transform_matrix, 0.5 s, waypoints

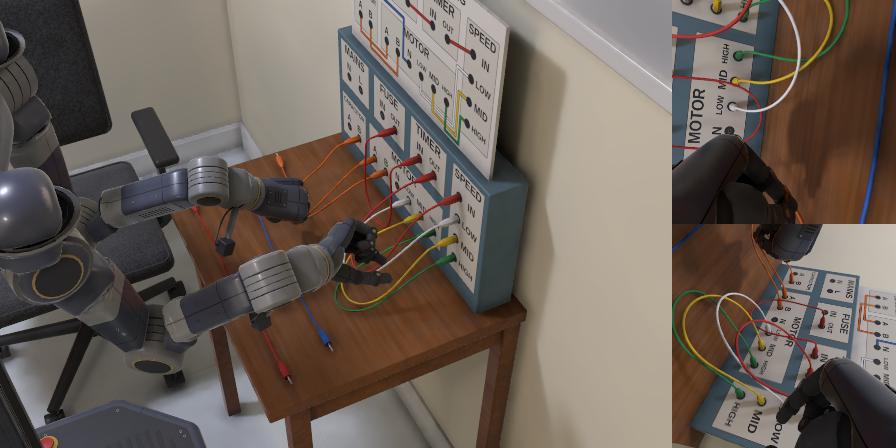R 535 -259 180, 81 -23 -53, 28 96 0, 11, tips 15 28 125, 16 65 125, 6 44 74, -10 40 66, -21 39 59. L 502 43 41, 27 50 -82, -88 48 0, 0, tips 10 -44 125, 17 -51 125, 6 -45 63, -10 -43 57, -22 -42 51. Base. Camera 137 -1064 1120, 27 67 -69, 91 -41 -3
right matrix: -0.510 0.276 0.815 0.535 0.150 0.961 -0.231 -0.259 -0.847 0.004 -0.532 0.180; gripper: 0.011; thumb: 0.015 0.028 0.125; index: 0.016 0.065 0.125; middle: 0.006 0.044 0.074; ring: -0.010 0.040 0.066; little: -0.021 0.039 0.059
left matrix: -0.395 -0.877 0.274 0.502 -0.718 0.481 0.504 0.043 -0.574 0.002 -0.819 0.041; gripper: 0.000; thumb: 0.010 -0.044 0.125; index: 0.017 -0.051 0.125; middle: 0.006 -0.045 0.063; ring: -0.010 -0.043 0.057; little: -0.022 -0.042 0.051
base: 0.000 0.000 0.000

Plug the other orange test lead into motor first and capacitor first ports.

right matrix: -0.514 0.273 0.813 0.534 0.150 0.962 -0.227 -0.259 -0.845 0.006 -0.535 0.180; thumb: 0.016 0.029 0.124; index: 0.015 0.065 0.125; ring: -0.010 0.040 0.065
left matrix: -0.392 -0.880 0.270 0.500 -0.724 0.476 0.500 0.042 -0.568 0.001 -0.823 0.041; thumb: 0.017 -0.062 0.119; index: 0.020 -0.033 0.118; ring: -0.011 -0.043 0.057
